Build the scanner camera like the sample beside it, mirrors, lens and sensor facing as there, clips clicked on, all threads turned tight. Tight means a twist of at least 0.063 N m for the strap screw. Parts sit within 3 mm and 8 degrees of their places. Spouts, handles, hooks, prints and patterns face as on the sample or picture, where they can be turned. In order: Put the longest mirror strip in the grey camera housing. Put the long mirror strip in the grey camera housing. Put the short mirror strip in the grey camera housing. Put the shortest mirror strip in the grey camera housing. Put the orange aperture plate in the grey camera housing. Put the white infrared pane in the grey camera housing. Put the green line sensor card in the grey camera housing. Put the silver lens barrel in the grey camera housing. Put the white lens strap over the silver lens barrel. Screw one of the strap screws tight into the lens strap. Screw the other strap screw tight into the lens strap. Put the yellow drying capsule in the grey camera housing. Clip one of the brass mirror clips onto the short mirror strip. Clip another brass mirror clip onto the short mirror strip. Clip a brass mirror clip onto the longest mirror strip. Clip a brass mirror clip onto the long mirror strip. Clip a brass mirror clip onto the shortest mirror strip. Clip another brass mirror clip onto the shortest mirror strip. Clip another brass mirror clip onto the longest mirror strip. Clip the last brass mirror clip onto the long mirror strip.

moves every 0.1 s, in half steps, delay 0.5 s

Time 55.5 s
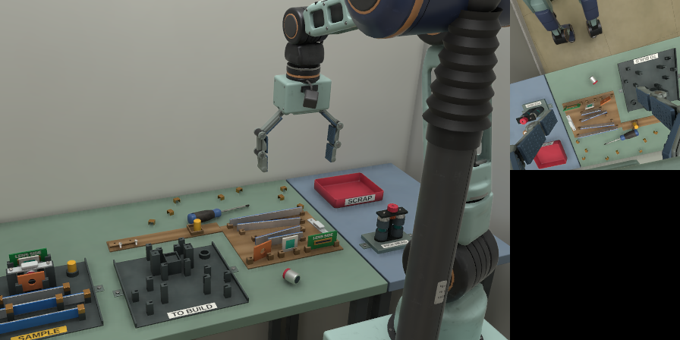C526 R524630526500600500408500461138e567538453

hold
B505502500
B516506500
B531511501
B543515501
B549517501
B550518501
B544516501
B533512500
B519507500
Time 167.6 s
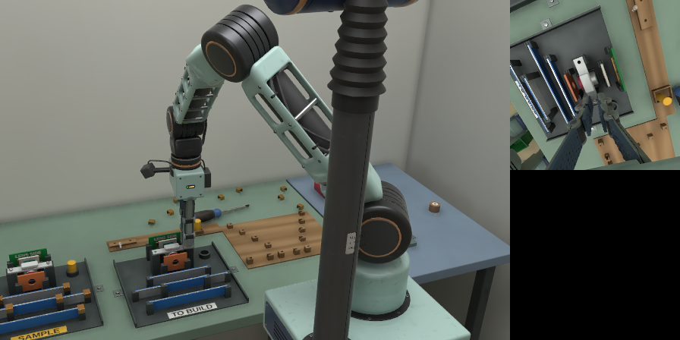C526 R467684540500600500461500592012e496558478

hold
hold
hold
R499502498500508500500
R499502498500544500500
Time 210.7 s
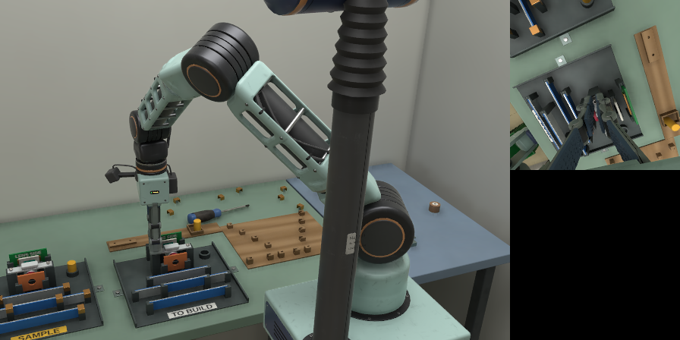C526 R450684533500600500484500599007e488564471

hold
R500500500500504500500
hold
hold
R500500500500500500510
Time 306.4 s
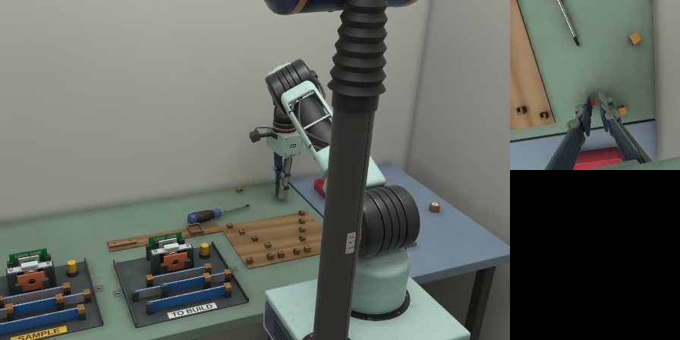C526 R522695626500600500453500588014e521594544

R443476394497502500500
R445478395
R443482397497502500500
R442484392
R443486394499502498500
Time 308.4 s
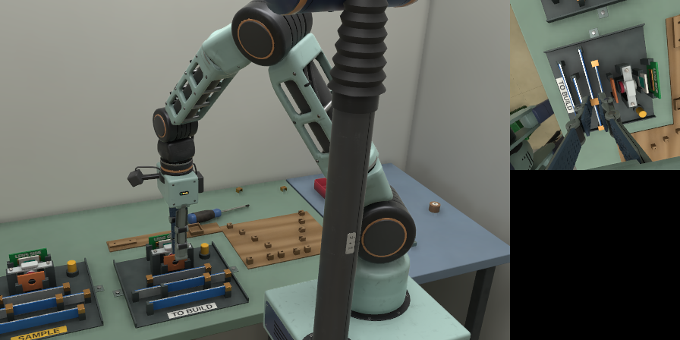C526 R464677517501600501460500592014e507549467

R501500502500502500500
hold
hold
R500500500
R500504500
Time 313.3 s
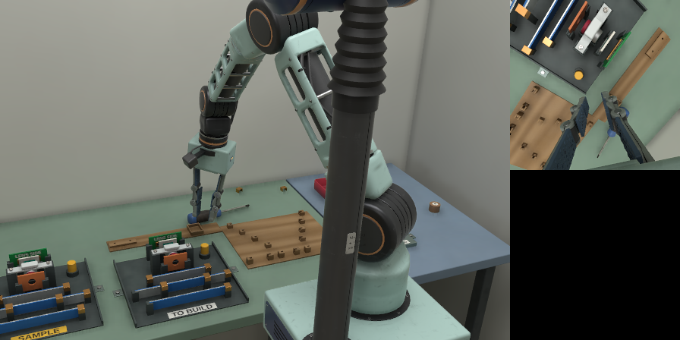C526 R476678566490599508403488522027e512553498

R535518614517448499500
R534518610517450499500
R529518601517454499500
R523520585514460499500
R519520570512468498500
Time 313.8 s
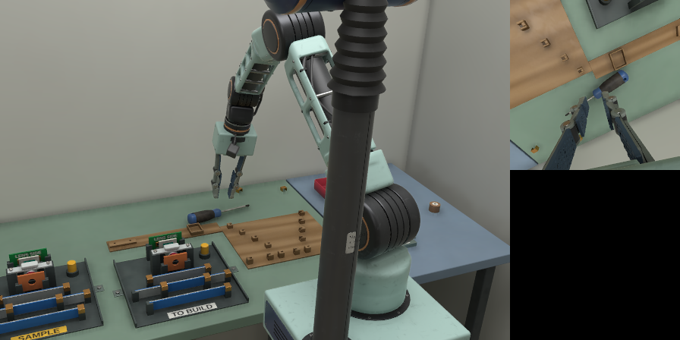C526 R486681598484598513405488470027e519562520

R514520548510478500500
R508518532507486499500
R503514516504494499500
R502508506503498500500
hold
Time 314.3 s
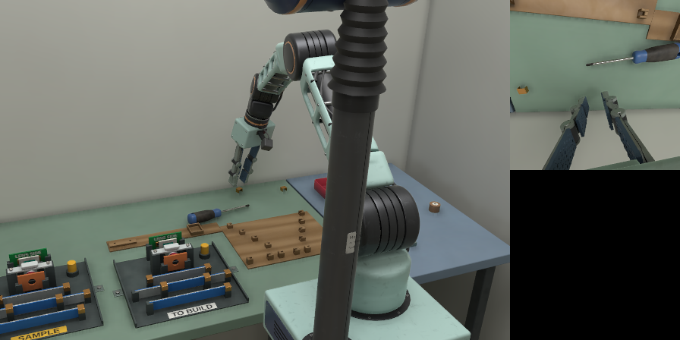C526 R494686626478596517428496430027e529578538

R500498500
hold
R496506501
R494514502500502500500
R494522505
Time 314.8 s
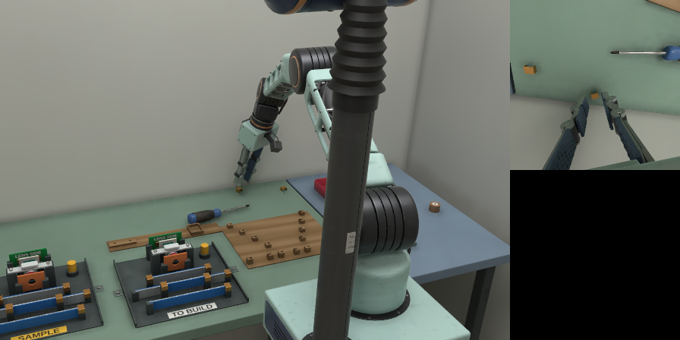C526 R496690634476595519437500422027e532586544

R492526506
R494522505
R497516503
R497512503500502500500
R497512503
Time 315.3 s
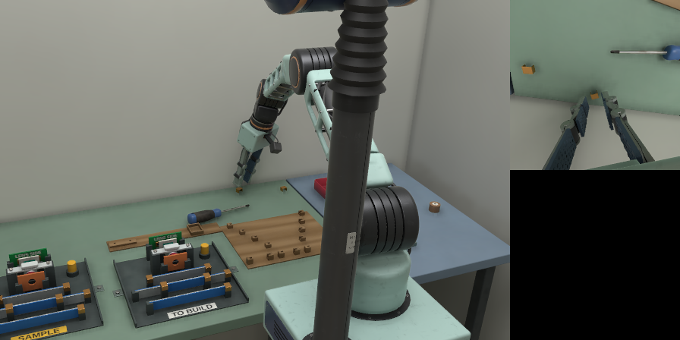C526 R496691634476595519437500422027e532586544

R497510503
hold
hold
R502500499500500500472
hold
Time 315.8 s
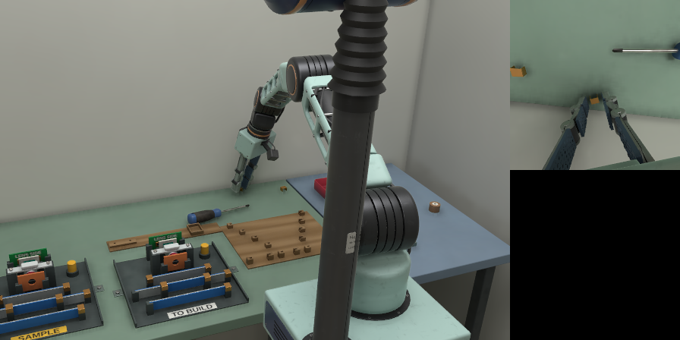C526 R494697635477595519436500423027e531591546

R500500500
hold
hold
hold
hold
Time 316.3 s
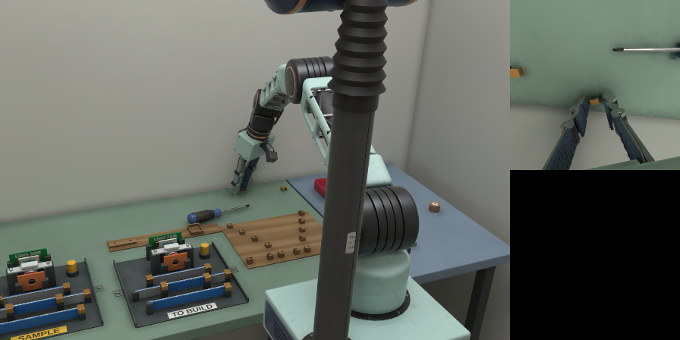C526 R494698636477595520436500423027e530592546

hold
hold
hold
R499484498
R498466494500498500500
R490452472499492498500
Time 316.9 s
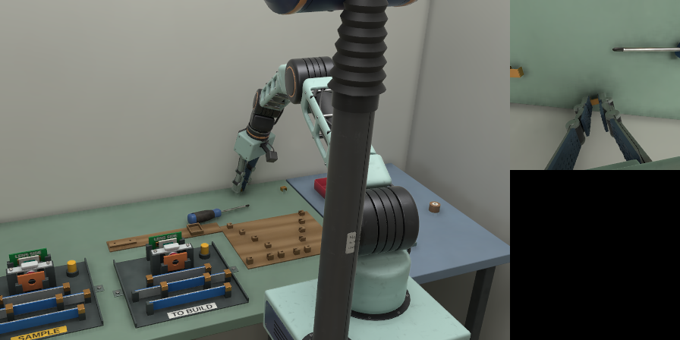C526 R494698636477595520436500423015e530592546

R479450447499486498500
R467452419499480496500
R460456398499476496500
R454464388497472497500e487428441
R454470385496472498500
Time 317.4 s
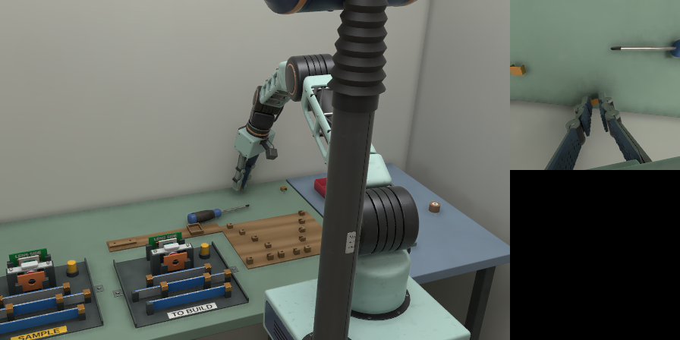C526 R494694635476595520436500423014e531589545

R454476382495472497500
R456478384497470497500
R453482383497470497500
R453486380496470498500
R452488382497470500500
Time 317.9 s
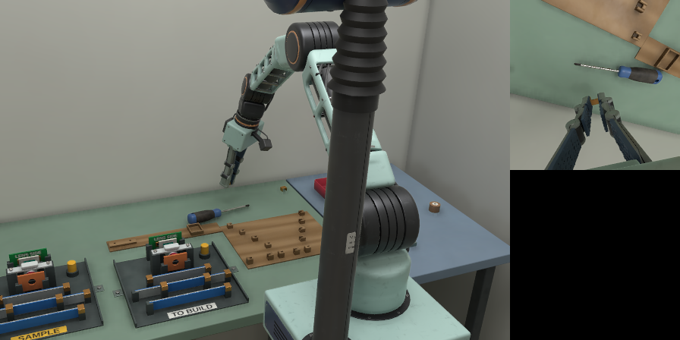C526 R485682613475596515452502412014e529570532

R452490382497470500500
R454492382497470500500
R454496382498470501500
R454500382497472503500
R452502379497472503500
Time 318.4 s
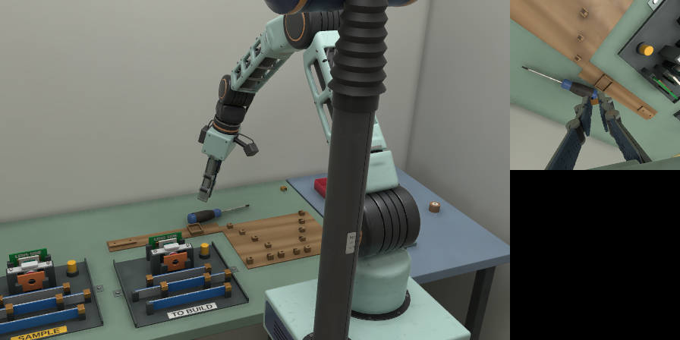C526 R473676580475597507478501403014e528556516

R453506380497470503500
R454512385498470504500
R455520389498472504500
R459528397500476503500
R467538413500480503500
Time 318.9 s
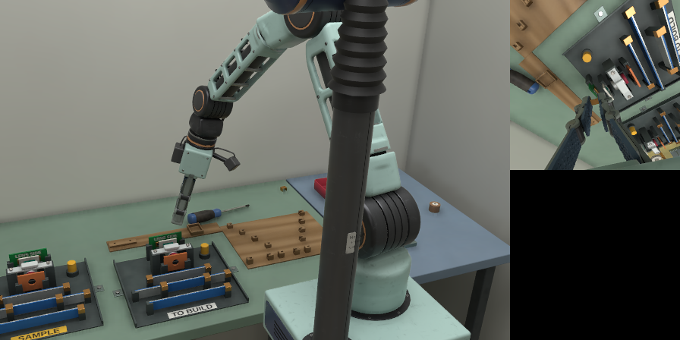C526 R460675548473596499505500400014e527549504

R476542439498484504500
R485538466
R494530484498496501500
R499516496
R500506500
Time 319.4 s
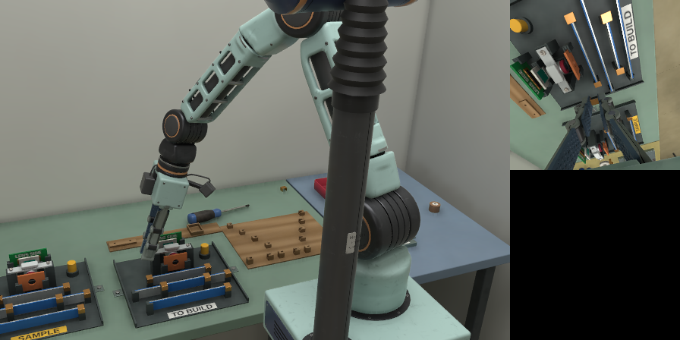C526 R448679517472596491532500405014e522548499

hold
hold
hold
R500504500
R500510500
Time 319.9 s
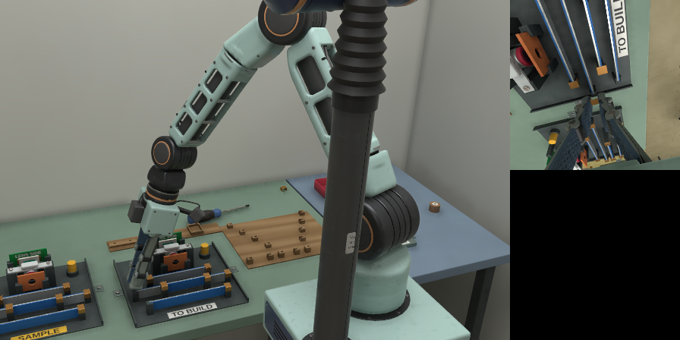C526 R444688507472595488539500408014e517552502

R500512500
R500510500
R500510500
R500510500
R500510500
R500510500
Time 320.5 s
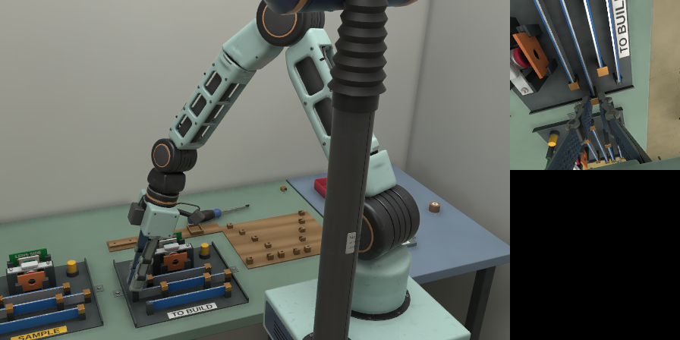C526 R444690508472595488539500408014e516553503

R500510500
hold
hold
R500508500
R500512500
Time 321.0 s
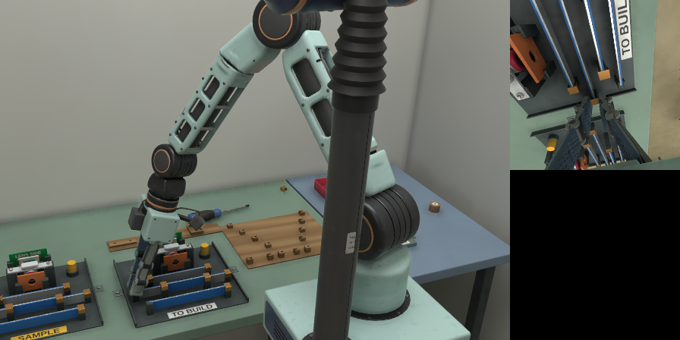C526 R444692508472595488539500408014e515554504

R500518500
R500520500
R499520498
R499518498
R499510498
R499502498
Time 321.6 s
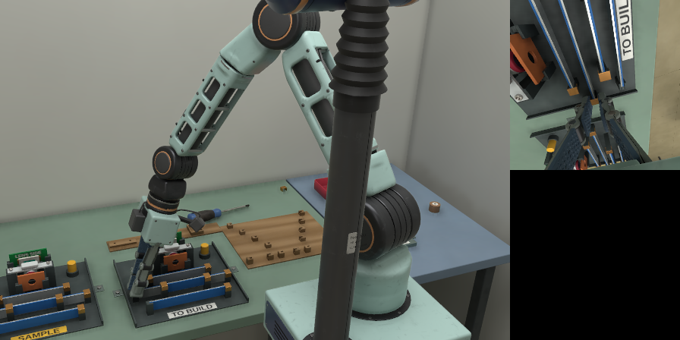C526 R444693508471595488539500408014e514555505

R499500498
hold
hold
R499500498500500500510
R499500498500500500507
hold
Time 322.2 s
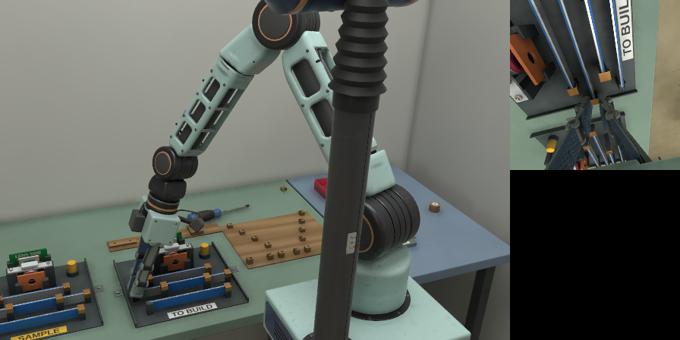C526 R444693508471595488539500408014e514555505

hold
R501490502
R503472503
R510452515500504497500e525474471
R522438536499510496500e537468469
R537438560498516494506e545472479
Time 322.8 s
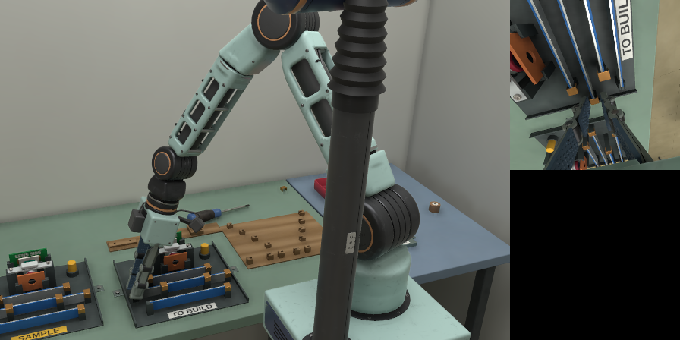C526 R444693507471595488539500408021e514555505

R553450586498522494500e543480493
R563464604496524493500e535488505
R565478607496526493500
R565488607498528491500
R568494610498528491500
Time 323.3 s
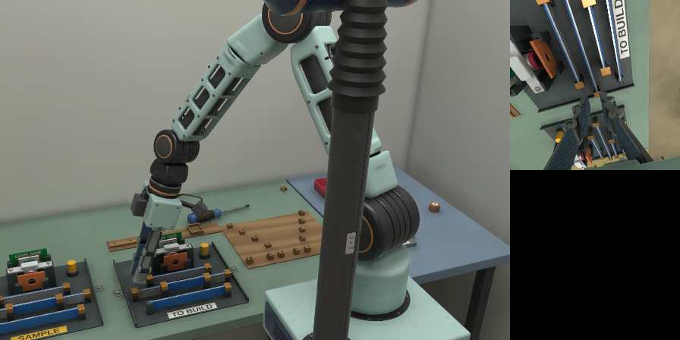C526 R447683511472595489536499407021e520550500

R569498612499528493500
R568502610499528493500
R568504610499530493500
R566508609499530493500
R568510610501528494500
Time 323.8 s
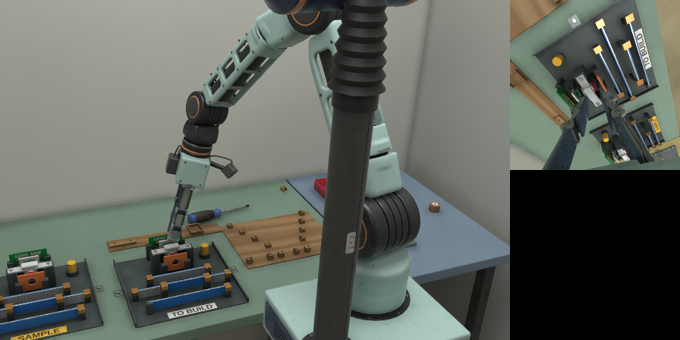C526 R463674538476597492513495401028e529547501

R568512607502528493500
R568514607502528493500
R566516609501528494500
R565516607502528496500
R566518609503530495500
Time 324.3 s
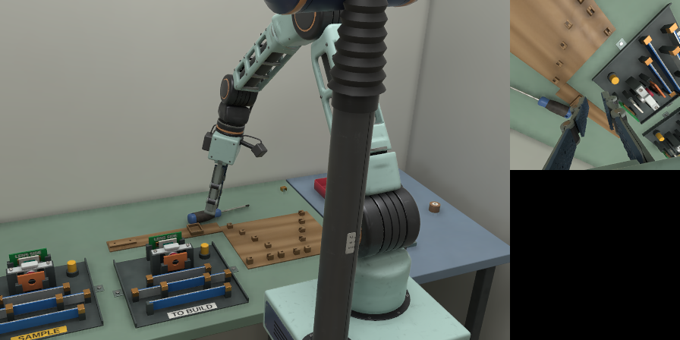C526 R481675568481598496485493401027e531552512

R567520606503530495500
R566522609503530495500
R564524605502528496500
R564524603503526497500
R556524593505524496500
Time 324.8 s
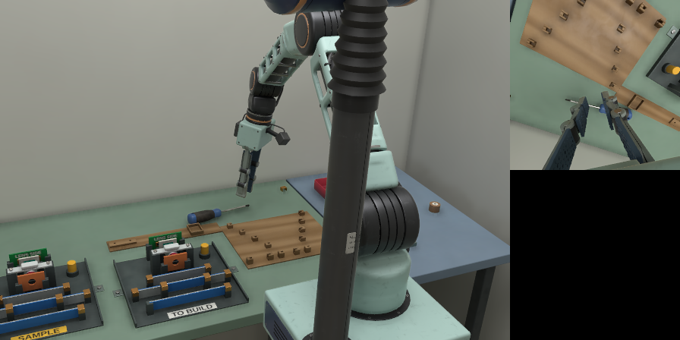C526 R500679598486599500459494409027e533563527

R548522577505520496500
R533520559504516499500
R522516539504510499500
R513512523503506500500
hold
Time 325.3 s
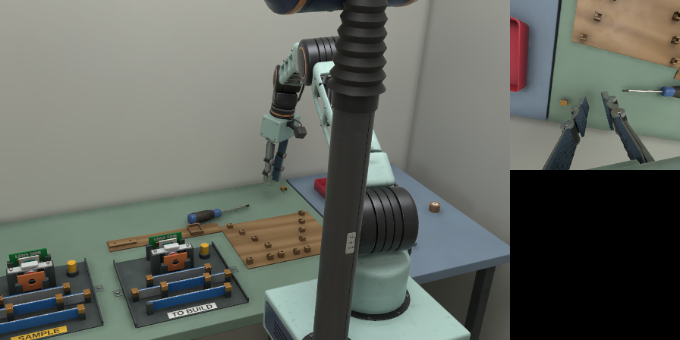C526 R518685627491600504436497423027e536583543

hold
hold
hold
hold
R498506501502506499500
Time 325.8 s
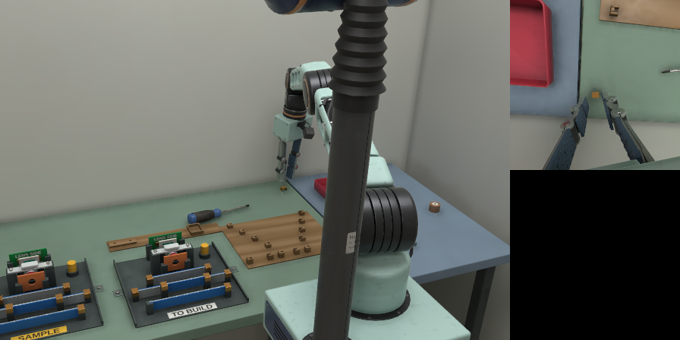C526 R527690641493600507427500432027e540599551

R497514500500514500500
R496518498500520500500
R497518497500524500500
R496516495500522500500
R499516498500518500500
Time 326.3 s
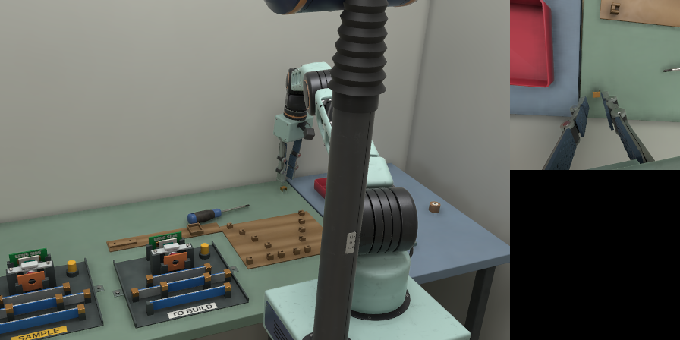C526 R527690641493599507427500432027e540599551

R499516498
R498514501
R498514501
R498512501
R500506500
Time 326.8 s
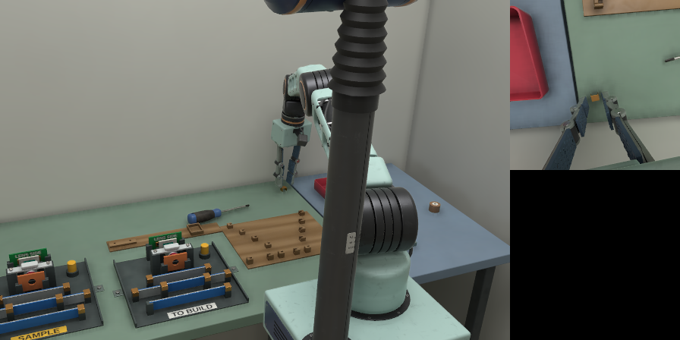C526 R526694640495599509416500446027e537599550

hold
hold
R500500500500500500472
hold
hold
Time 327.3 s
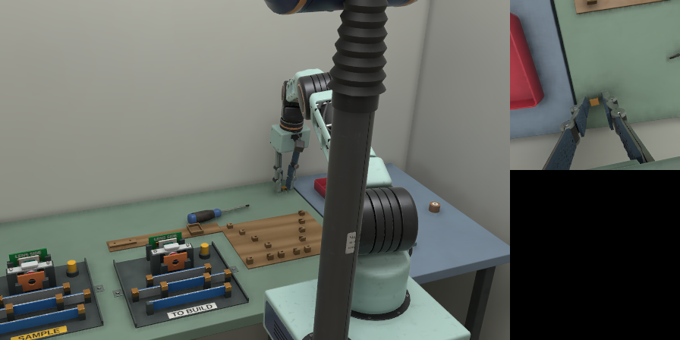C526 R525698640495600509414500450027e537601551

hold
hold
hold
hold
hold
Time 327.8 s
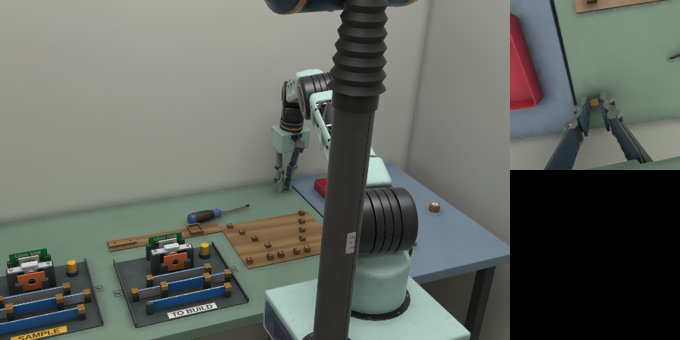C526 R525698640495599509414500449015e537601551

R498484494
R492466484500496500500
R477454457499486498500e479432468
R463454427499478498500
R451456406499474498500
R445460392497470497500
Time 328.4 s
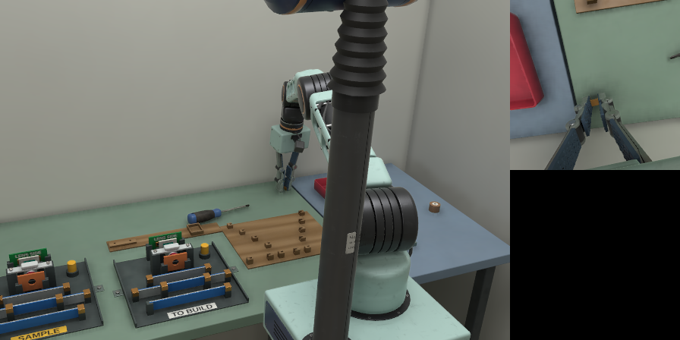C526 R525698640495600509414500449014e537601551

R443468387497466497500
R440474384496466498500
R443476384496466498500
R441480385496466498500
R441482385496468498500
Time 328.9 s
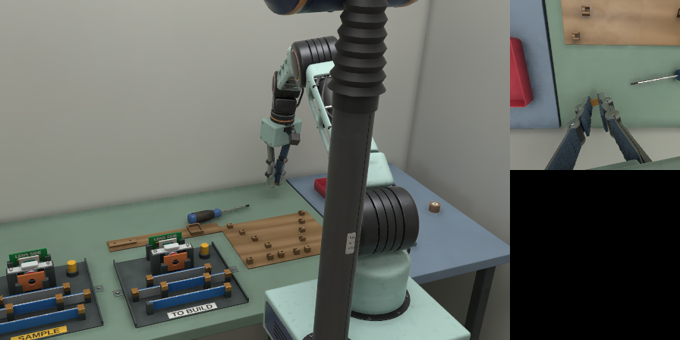C526 R517686623494599509424501435014e532581541

R441484385497468500500
R443486384497466500500
R440488384497466500500
R441490385497466500500
R441492385497466500500
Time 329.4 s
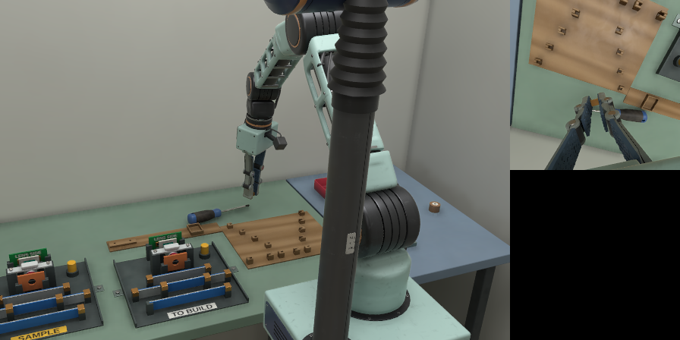C526 R500679591494600506448501415014e528560521

R440494384497466500500
R440496384498468501500
R441500385498468501500
R441502385497466503500
R440506384497466503500
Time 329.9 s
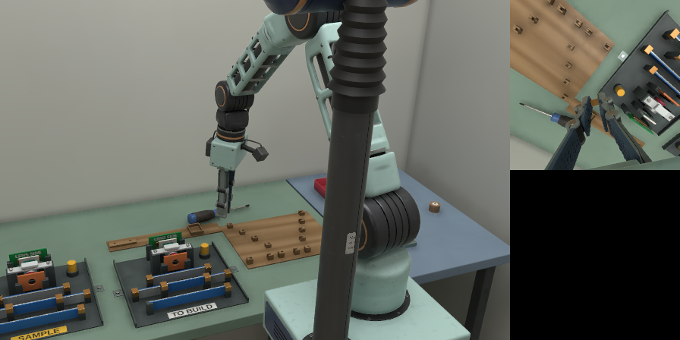C526 R485676560493600502477501403014e528549505

R441510385498466501500
R443518387498468501500
R447526396498470501500
R457534416498476504500e461512488
R468538436498482504500
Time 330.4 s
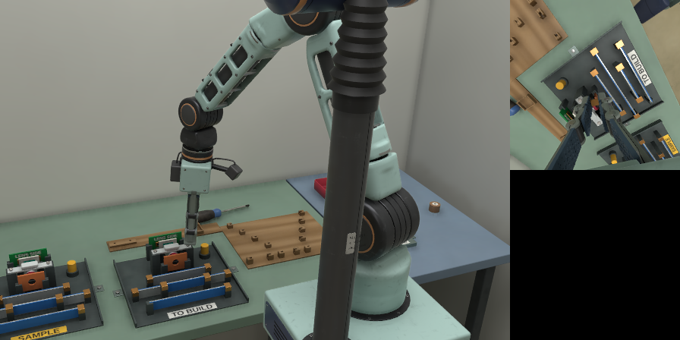C526 R469675528492600499509500400014e526545493

R481536464498490501500
R492532484500494500500
R496518495
hold
hold
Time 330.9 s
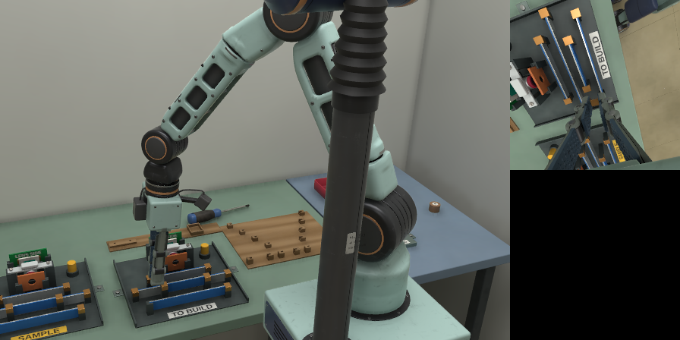C526 R455682501491600497535500406014e518546487

R500500500
R502506499
R503510500
R501510502498500501500
R500510500
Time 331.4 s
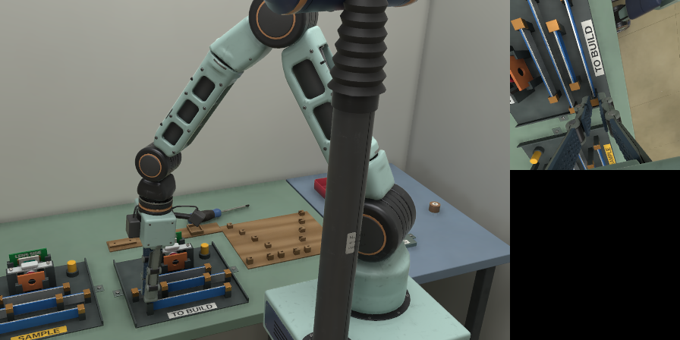C526 R453687497491600496539500408014e512549488

R500512500
R500512500
R500510500
R500510500
hold
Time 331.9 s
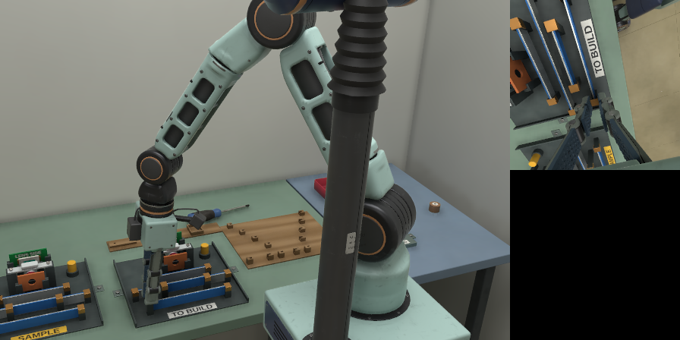C526 R453689497490599496539500408014e512549488

hold
R500504500
hold
hold
R500508500
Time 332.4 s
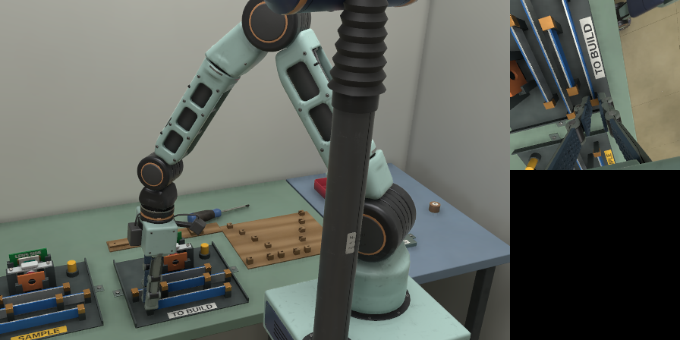C526 R453692497490599496539500408014e510551490

R500512500
R500516500
R501518502
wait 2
R503508500
R503502500
R503500500
hold
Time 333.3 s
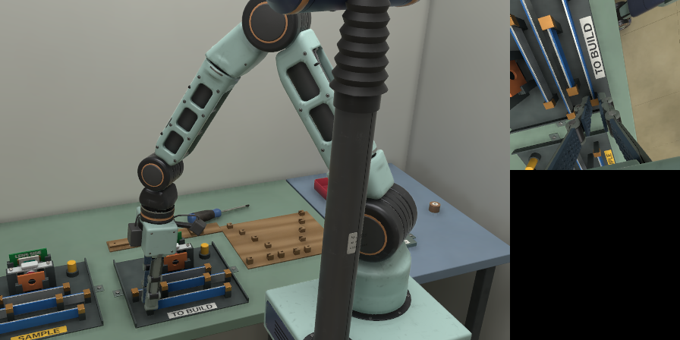C526 R453692497490599496539500408014e509551490

hold
R501500502500500497510
R503500500500500497507
R500500500500500500500
hold
R500496500
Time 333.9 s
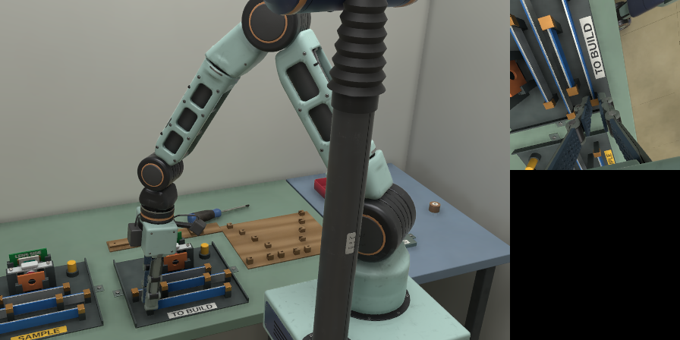C526 R453692497490599496539500408014e510551490

R500484500
R500470500
R500460500
R500456500500500500540
R500448500502500496540
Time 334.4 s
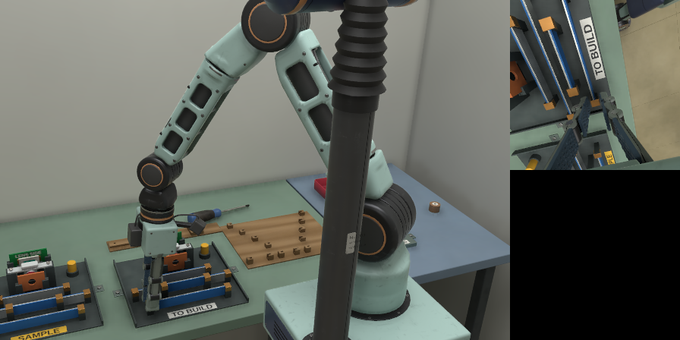C526 R453692497491599496539500408021e509551490

R500436500502500493540
R499420498504500492540
R500412500504500492540
R500418500504500492540
R500434500502500493528
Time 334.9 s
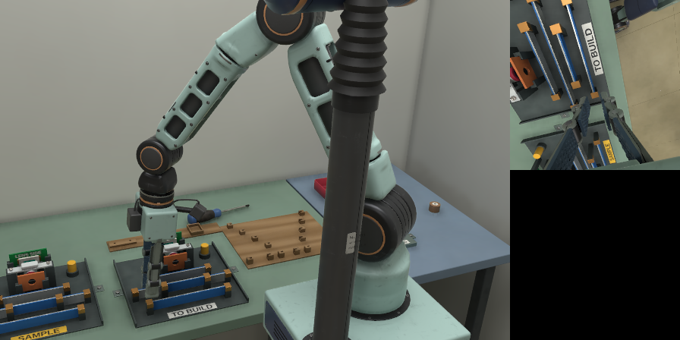C526 R453683497491600496539500408026e515547487

R500456500501500494500
R500472500502500496500
R500486500
hold
hold
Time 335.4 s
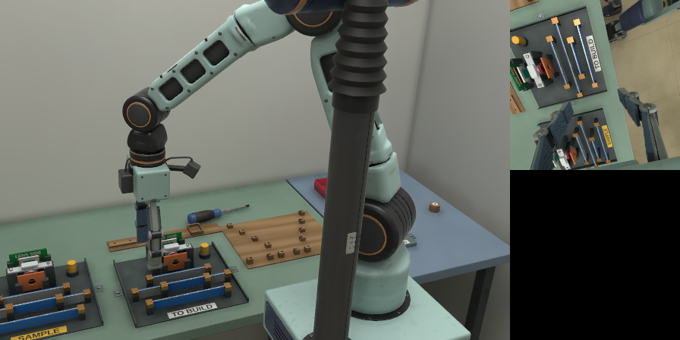C526 R453661497498600499539500408094e525542480

hold
hold
hold
hold
hold
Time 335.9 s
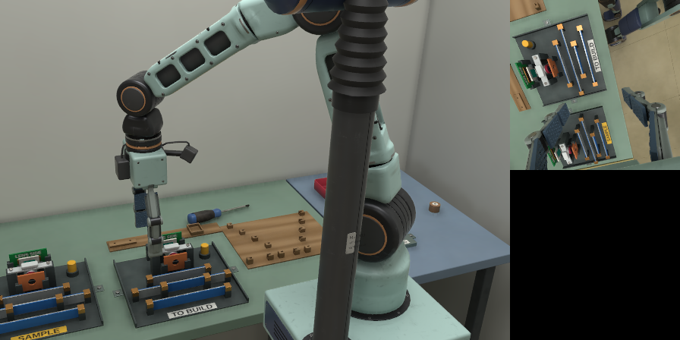C526 R453656497500600500539500408100e527541478

hold
hold
hold
hold
hold
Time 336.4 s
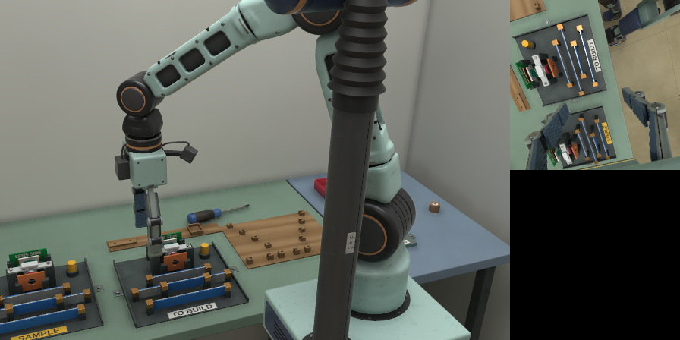C526 R453656497500600500539500408100e527541478

done
